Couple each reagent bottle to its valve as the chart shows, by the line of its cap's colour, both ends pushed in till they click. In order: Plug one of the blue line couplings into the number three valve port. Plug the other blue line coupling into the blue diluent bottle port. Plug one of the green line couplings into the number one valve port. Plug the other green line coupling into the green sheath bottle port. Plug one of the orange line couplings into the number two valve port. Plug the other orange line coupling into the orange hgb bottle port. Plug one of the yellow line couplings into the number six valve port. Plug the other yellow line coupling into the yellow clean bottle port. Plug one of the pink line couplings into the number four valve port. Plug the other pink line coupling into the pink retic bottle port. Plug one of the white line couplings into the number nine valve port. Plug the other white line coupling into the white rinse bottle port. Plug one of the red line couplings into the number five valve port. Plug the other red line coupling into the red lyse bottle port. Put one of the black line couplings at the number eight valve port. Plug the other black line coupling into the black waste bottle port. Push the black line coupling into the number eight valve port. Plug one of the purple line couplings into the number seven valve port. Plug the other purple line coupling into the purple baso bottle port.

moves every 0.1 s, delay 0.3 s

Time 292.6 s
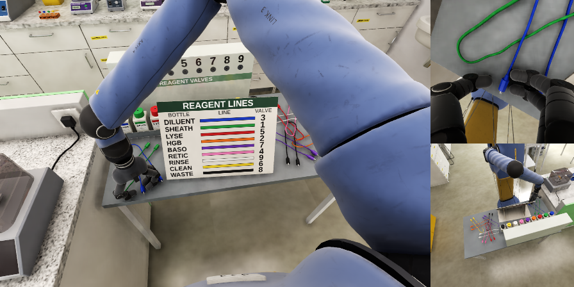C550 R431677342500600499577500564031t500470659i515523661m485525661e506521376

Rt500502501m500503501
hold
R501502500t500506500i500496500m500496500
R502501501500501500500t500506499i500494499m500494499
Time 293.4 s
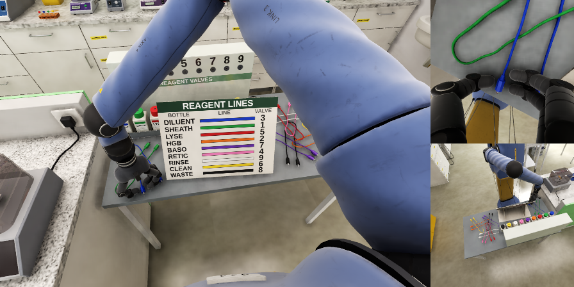C550 R432677343500600499579501561023t500476659i515521660m485522661e508520376

Rt500504500i500495500m500495500
Rt500504500i500495500m500495500
Rt500505500i500495500m500495500
Rt500500499i500495500m500495500
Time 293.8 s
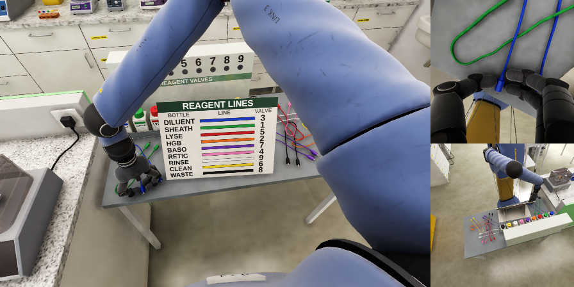C550 R432677343500600500580500560014t500479659i515515660m485516660e508520376

Rt500503498i500498499m500497499
Rt500508495i500494496m500494496
Rt500513493i500491494m500491494
Rt500513493i500490494m500490494
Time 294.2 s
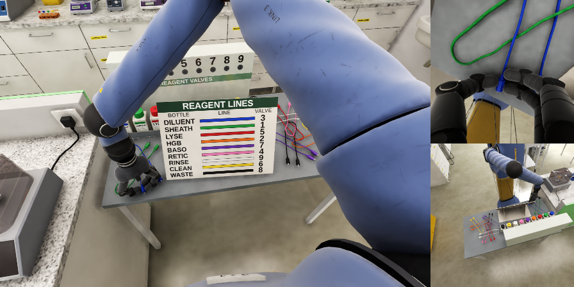C550 R432677343500600500580500560008t500481659i515511661m485512661e508520376

hold
Rt500512494
hold
Ri500490495
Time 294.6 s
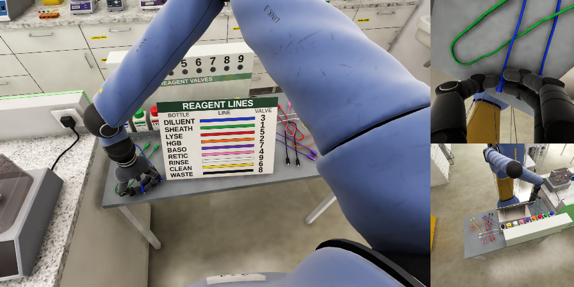C550 R432677343500600500580500560005t500483658i515511660m485511660e508520376

hold
R499497499
R499495499
R500493499
R500490499
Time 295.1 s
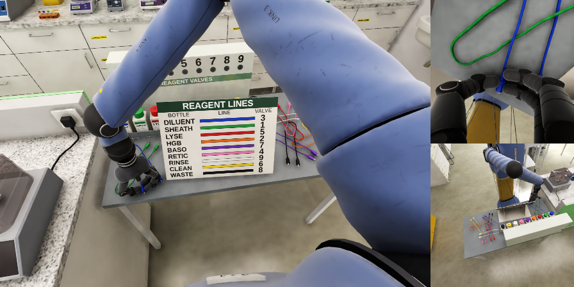C550 R432677343500600500580500560005t500484658i515510660m485511660e508520376

R499488499
R499489498
R500492498
R500495499
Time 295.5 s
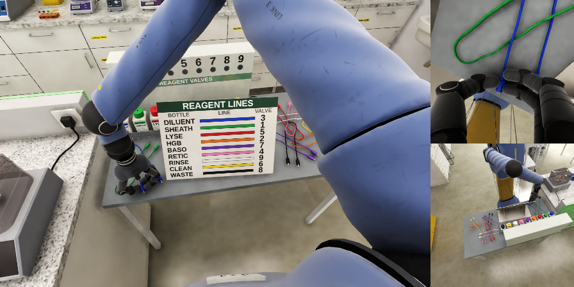C550 R432674343500600500580500560005t500484658i515510660m485511660e509518376

hold
hold
hold
hold
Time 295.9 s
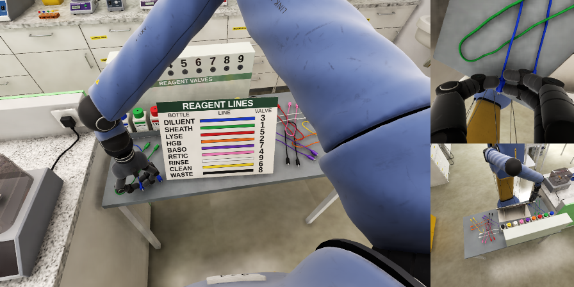C550 R432671343500600500580500560005t500484658i515510660m485511660e510516375

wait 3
R499498499
R499496499
R499491499
R499485500
R498480503
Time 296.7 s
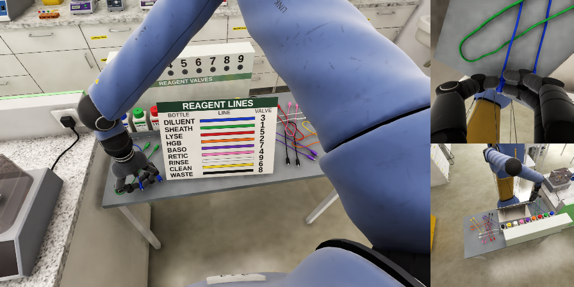C550 R432671343500600500580500560005t500484658i515510660m485511660e510515375

R497476505
R497473507e508481496
R496472510500501499500e507481495
R495471513500505499500e509483497
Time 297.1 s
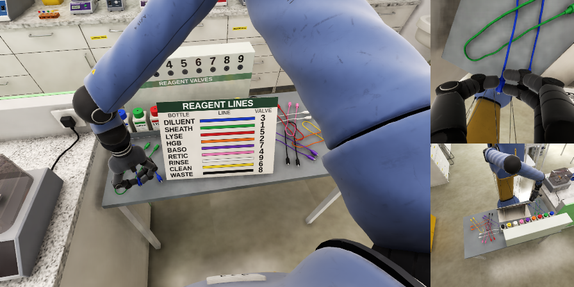C550 R432664344500600500580500560005t500484658i515510660m485511660e512511375

R494470517500509500500e512485498
R493468520500515500500e512486498
R493466521500520500500
R491464524500523500500
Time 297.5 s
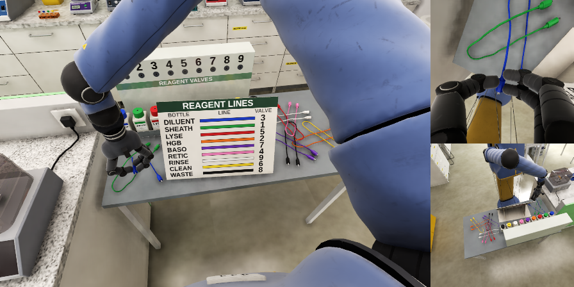C550 R430651350500600500583500556005t500484658i515510660m485511660e515503373

R491465526501525500500
R491464527501525500500
R491464528501525500500
R490464527501525500500
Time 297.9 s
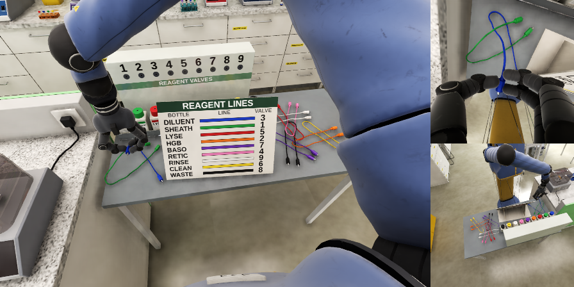C550 R427636361499600500596501527005t500484658i515510660m485511660e521496372

R491464525501525500500e501490495
R491463523501526500500e500489494
R492462521501527500500
R494460518502528500500
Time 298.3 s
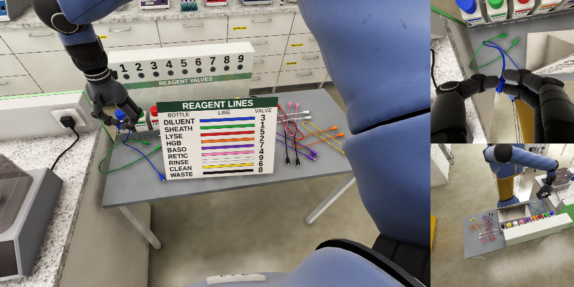C550 R424620373499600501599501488005t500484658i515510660m485511660e525492371

R494458514502529500500
R495458511501531499500e493480487
R496456509501532499500e490469479
R496456506502531499500e489465474
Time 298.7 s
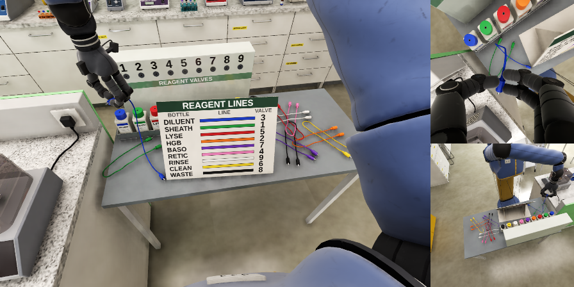C550 R421603383499600503585502448005t500484658i515510660m485511660e526486368

R497457504502530499500e491472477
R498460502501528500500e493475479
R499464500500525501500e496478482
R499468500500521501500e499482485
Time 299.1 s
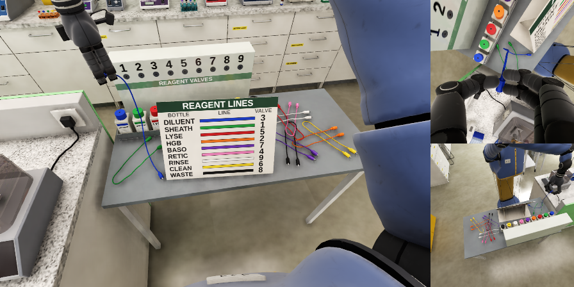C550 R420584387502600504551503414005t500484658i515510660m485511660e524473359

R499473499500518502500e500485487
R498474498500517502500e503489491
R499475496500516502500e505494496
R498475494500516503500e506495497
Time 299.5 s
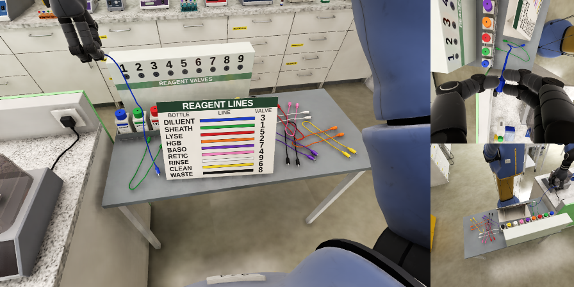C550 R420569388501600504516503401005t500484658i515510660m485511660e523463351

R497475491500516503500e504491492
R496476488501516502500e501486487
R495478486502517501500e499488488
R495482485503520500500e493489487
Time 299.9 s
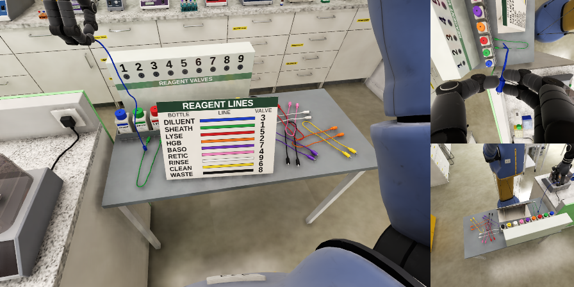C550 R419557386497600504490503401005t500484658i515510660m485511660e526458348

R494487486505522498500e485486479
R494492486506525496500e472482469
R494496485507526494500e463483463
R494498485506523493500e461486463
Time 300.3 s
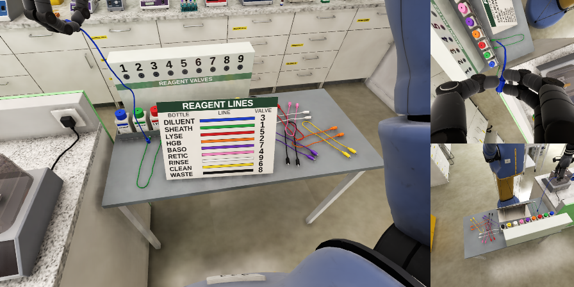C550 R417549381498600508462507408005t500484658i515510660m485511660e526452341

R495499487505518494500e466492470
R496499488503511496500e478498483
R497500488501505498500e487501492
R498499489500502499500e494501497
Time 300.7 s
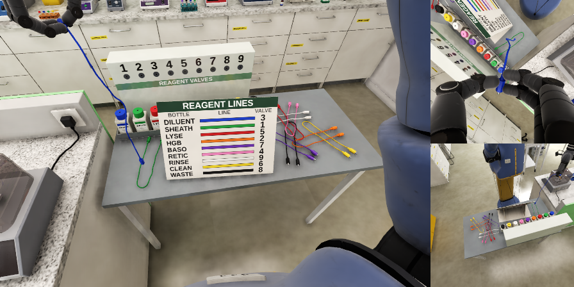C550 R415548375513598516431520431005t500484658i515510660m485511660e509443324

R498499490e497501499
R498499492500500500500e498501500
R498499494
hold
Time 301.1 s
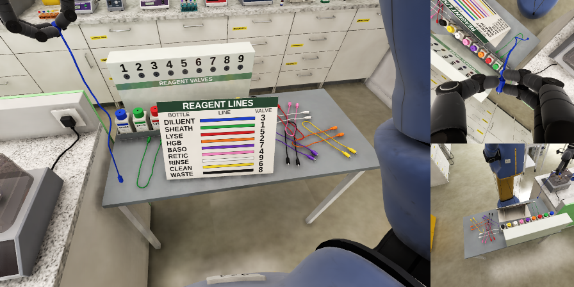C550 R414548371515597516428522434005t500484658i515510660m485511660e506443321

hold
hold
hold
hold
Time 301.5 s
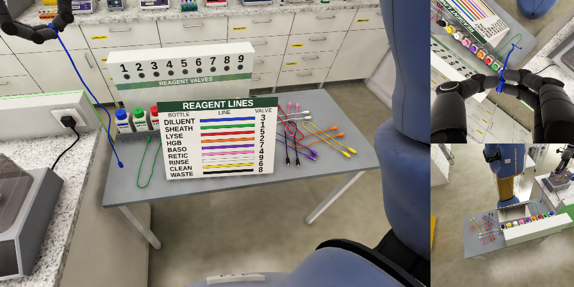C550 R413548370515597516428522434005t500484658i515510660m485511660e506443321

R501498498
hold
hold
hold
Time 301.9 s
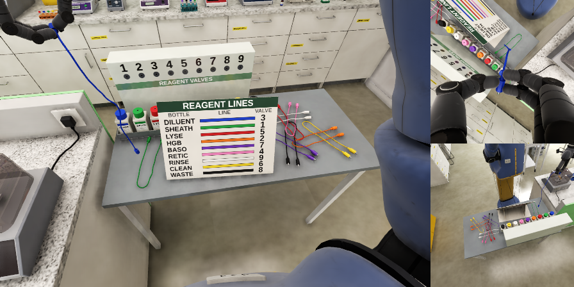C550 R413548370515598516428522434005t500484658i515510660m485511660e506443321

R500502499
R500505499
R500510498
R500513498
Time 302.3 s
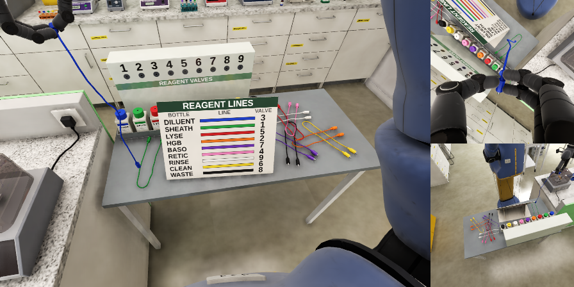C550 R414548370515598516428522434005t500484658i515510660m485511660e506442321

R500514499
R500513499
R500509498
R500506498
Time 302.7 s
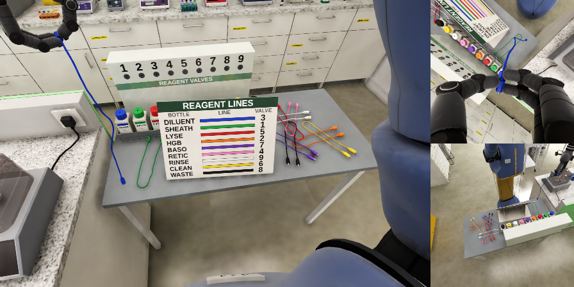C550 R414553370515597516428522434005t500484658i515510660m485511660e506444323

R500505499
R500505499
R499505498
R499505498
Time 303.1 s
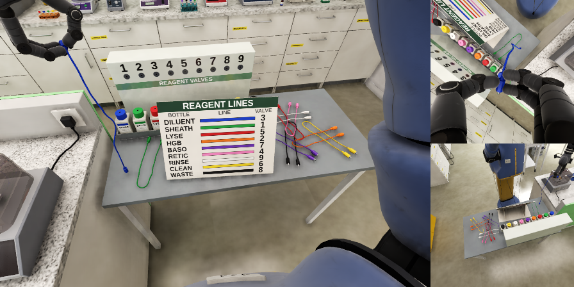C550 R414557370515597516428522434005t500484658i515510660m485511660e506446326

R500505498
R500505499e499502502
R500506499
R500507499
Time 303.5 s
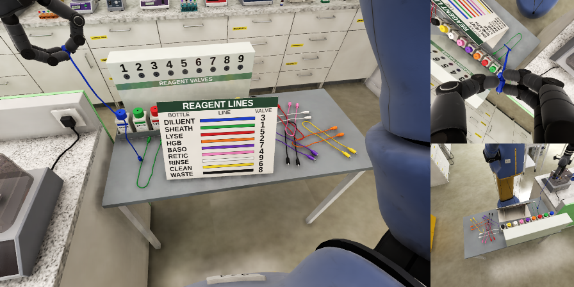C550 R414561370515597516428522434005t500484658i515510660m485511660e506448328

R501511501500501501500
R503515504499502501500
R506520509499503501500
R508523515498505502500
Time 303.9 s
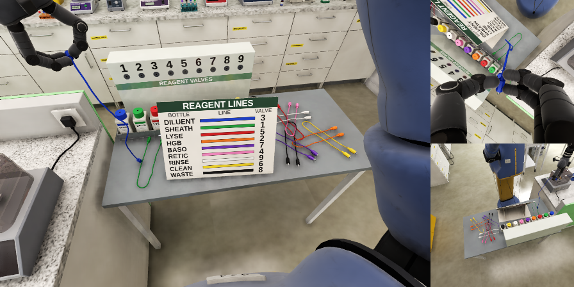C550 R414565370515598516427522435005t500484658i515510660m485511660e506449330

R511526519497507503500
R514527523497508503500e514521529
R515528525497508503500e515522528
R514527524497509504500e517524529
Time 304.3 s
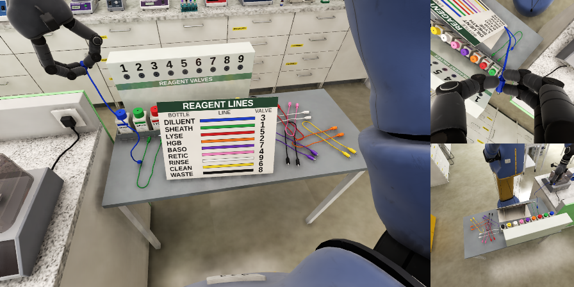C550 R417574375514598513423519439005t500484658i515510660m485511660e508454337

R514526525497508504500e518524528
R515525526498508504500
R516523527498507503500
R517520530498506503500
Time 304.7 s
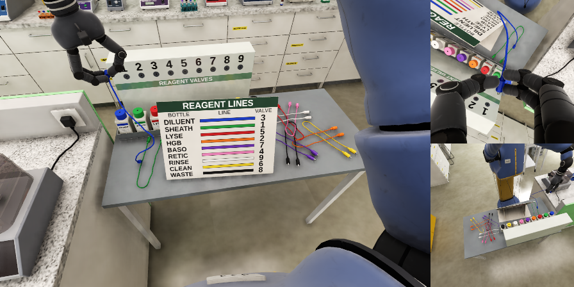C550 R423587386510599506415511449005t500484658i515510660m485511660e515463349

R517517532499506503500
R518516533499506503500
R519515534499505502500e513517514
R518515533499504502500e511517513
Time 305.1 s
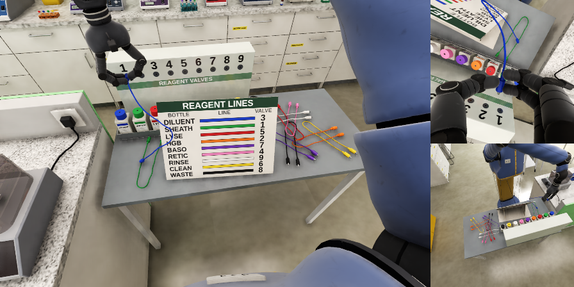C550 R432598402505600501409505459005t500484658i515510660m485511660e526475361

R515516530499504502500e510518513
R512517526500504502500
R507520520
R503522515500501501500
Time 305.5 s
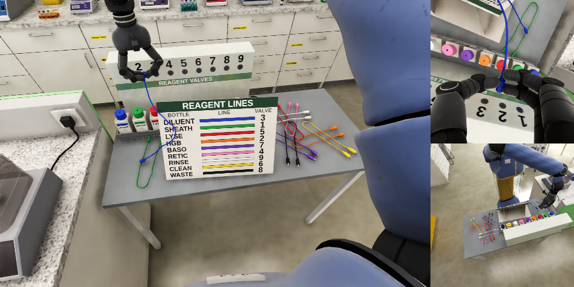C550 R439605415502600498406501465005t500484658i515510660m485511660e531480365

R500521510
R499517508
R499512503
R499507501
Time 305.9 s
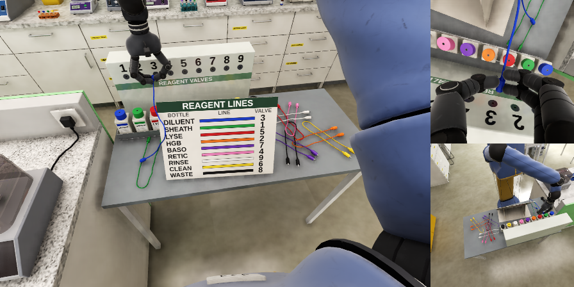C550 R442615424500600497405499468005t500484658i515510660m485511660e532488370

hold
R500500499501500500500
hold
hold
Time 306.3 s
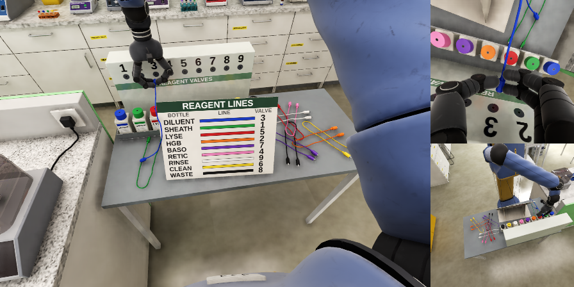C550 R442620426500600498405499468005t500484658i515510660m485511660e531493372

R499498499
hold
R498498499
hold
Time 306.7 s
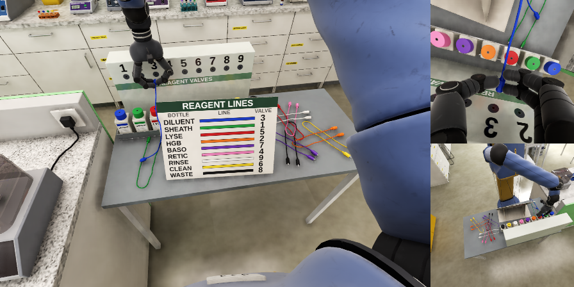C550 R442620426500600498405499468005t500484658i515510660m485511660e531493372

hold
hold
R499498500
R499498503e496508503
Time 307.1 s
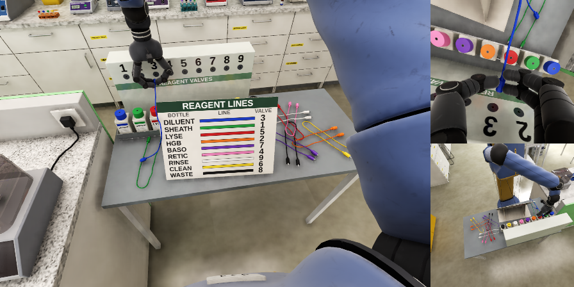C550 R442620426500600498405499468005t500484658i515510660m485511660e531493372

R500498506499501500500e496513505
R501499508e495515506
R500499507499500500500
R499498504
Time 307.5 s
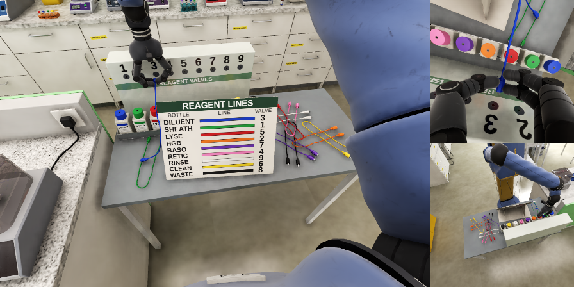C550 R442619428500600498405499468005t500484658i515510660m485511660e531493373

R499498501
hold
hold
hold
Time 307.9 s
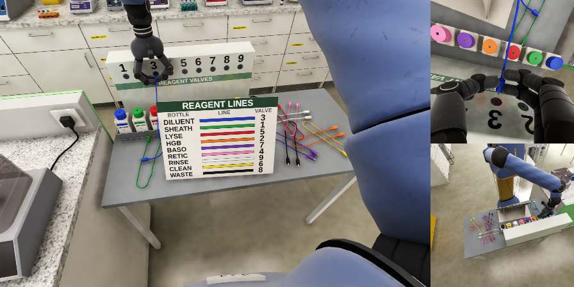C550 R442619431500600496405499469005t500484658i515510660m485511660e530496373

hold
R500500498
hold
hold
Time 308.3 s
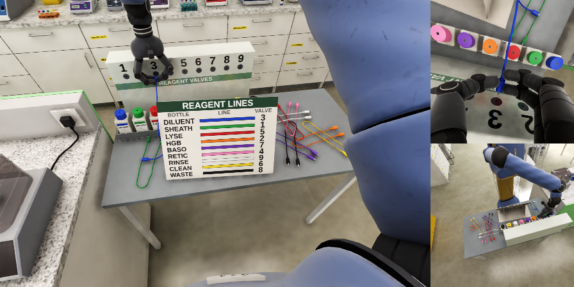C550 R442619431500600497405499469005t500484658i515510660m485511660e530496374

hold
R499498500
R498497502
R498496505
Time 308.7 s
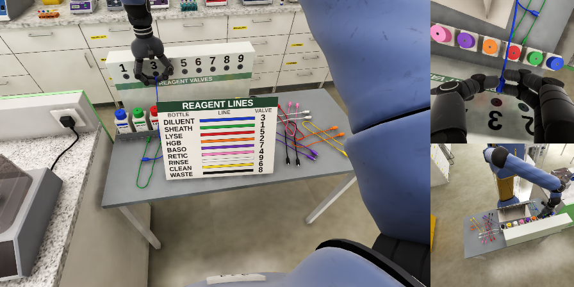C550 R442620431500600497405499469005t500484658i515510660m485511660e530497374

R498495506
R498495505500501499500
R498497503
R499499502500500500500
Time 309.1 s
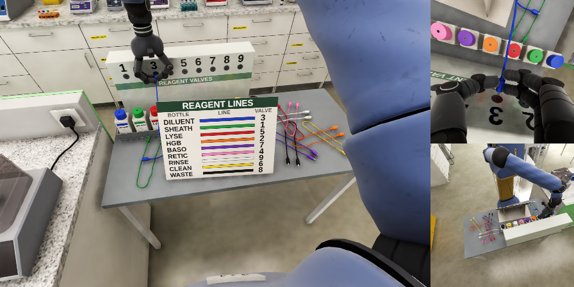C550 R442618433500600496405499469005t500484658i515510660m485511660e529497373

R500500502
R500500501
R499501501
R499501500
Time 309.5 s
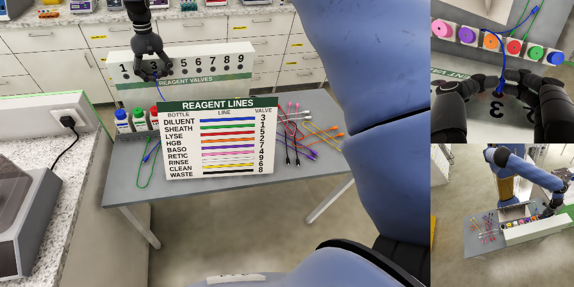C550 R442618435500600496405499469005t500484658i515510660m485511660e527497373

R499501500
R499501500
R500501499
R499499499
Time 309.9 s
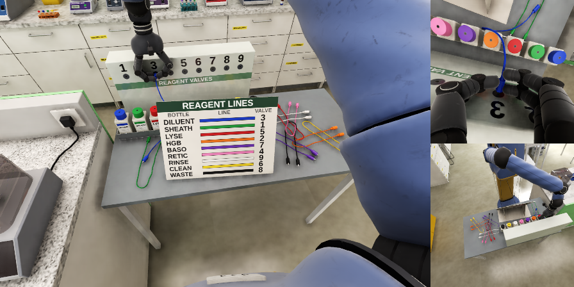C550 R441619435500600496405499469005t500484658i515510660m485511660e527498374

R499498500
R499497501
R499497502
R499496503
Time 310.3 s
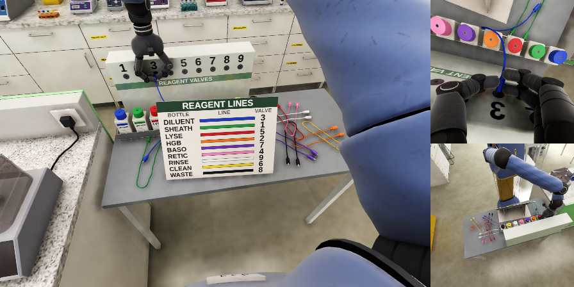C550 R441620436500600496405499469004t500484658i515510660m485511660e526499374

R498496503
R498497504t500513493i500490495m500489495
R498497504
R498498504
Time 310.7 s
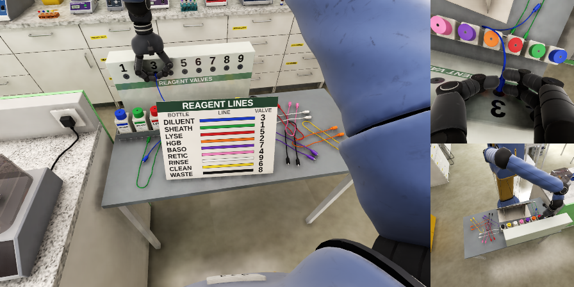C550 R441619437500600496405499469004t500484659i515510660m485511660e526499374

R498499505
R498498507
R498498508500499500500e493509502
R498498508500497500500e494511503
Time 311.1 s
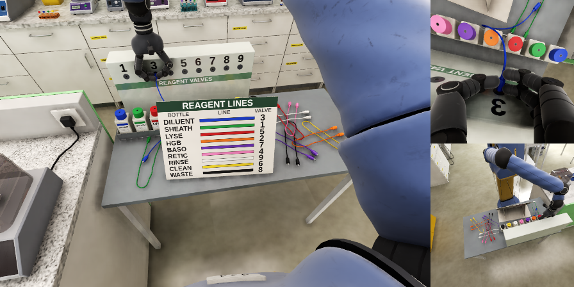C550 R441619438500600496405499470004t500484659i515510660m485511661e525499374

R499498508499494500500e492509502
R499498508e489508501
hold
R499498505
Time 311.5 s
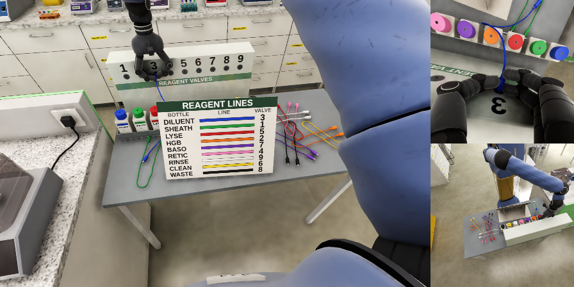C550 R441619439500600498405499470004t500484659i515510661m485511661e526501376

R499498502
R500499501
R500499500
hold
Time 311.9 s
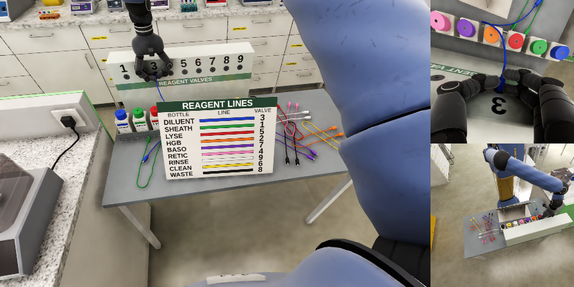C550 R441620439499600499405499470004t500484659i515510661m485511661e528502376

hold
Rt500511493i500491495m500490495
Rt500502496i500501497m500500497
Rt500492500i500512499m500510499
Rt500488501i500515500m500514499
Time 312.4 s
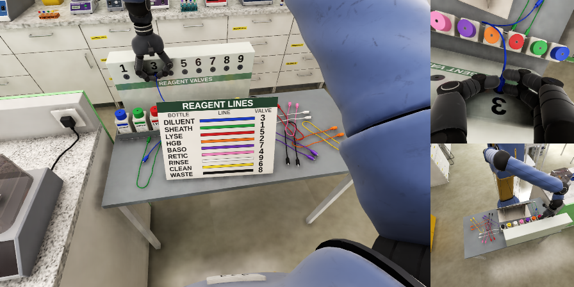C550 R441620438500600499405499469004t500484659i515510661m485511661e528502376

Rt500487502i500516500m500515500
Rt500488502i500508501m500508501
Rt500490500
hold
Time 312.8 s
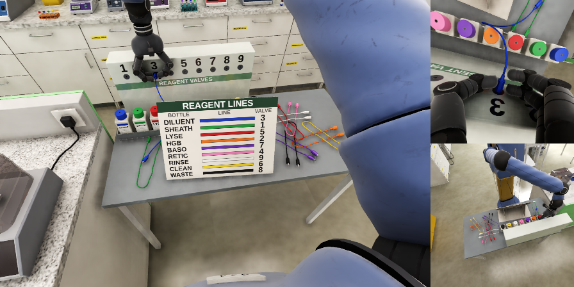C550 R441620438500600498405499468020t500479659i515521660m485521660e528502376

Rt500494499i500499500m500499500
Rt500496499
Rt500497499
Rt500498499
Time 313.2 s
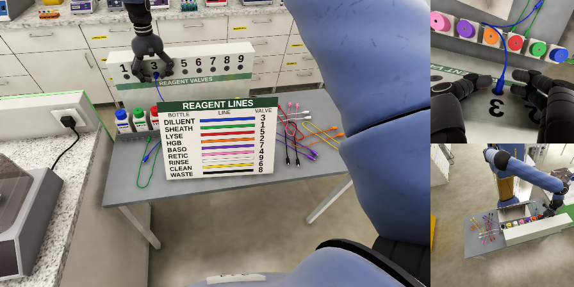C550 R441620437500600498405499468033t500471659i515526660m485526660e528502376

R501497502
R502497500t500498500
R503496495t500499501
R503495490
R502491485
R501483482t500502500
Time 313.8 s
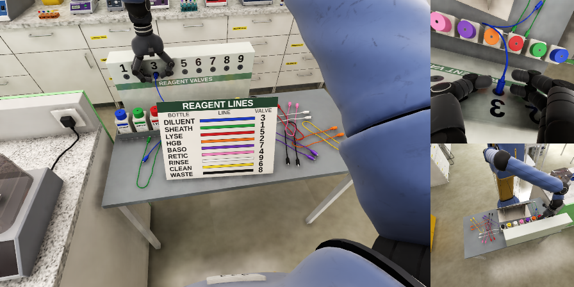C550 R442620436500600498405499467033t500470658i515526660m485526660e529501375

R500475483499498500500t500503500
R498471484499496500500
R493474482499491499500e491482490
R486480478499484498500e481482487
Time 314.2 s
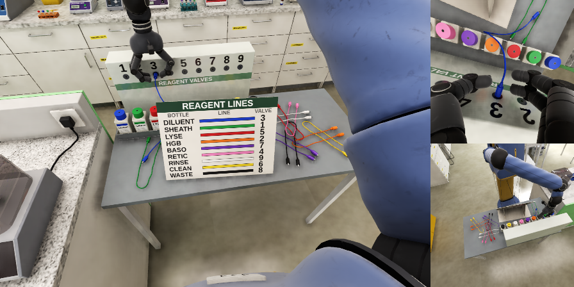C550 R442615431500600497406499465032t500471659i515526660m485526660e531498374

R478488474499478498500e474487487
R473495470499472498500e470490487
R473501469499469498500e468491486
R474503470498468499500e468491485
